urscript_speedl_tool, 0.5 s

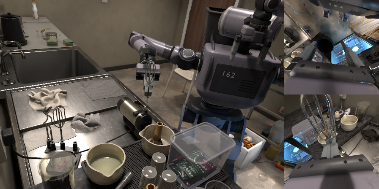R 65 375 682, 4 45 -89, -100 4 -3, 4. L 439 236 774, 0 100 0, 98 0 -20, 94. Camera 597, 6 49 87, 99 -11 0

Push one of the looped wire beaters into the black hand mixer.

speedl(in_tool([-0.007, 0.064, 0.010, 0.00, 0.00, 0.00]), a=5) # right
rq_move(254) # right
speedl(in_tool([0.000, 0.000, 0.000, 0.00, 0.00, 0.00]), a=5) # left
rq_move(0) # left
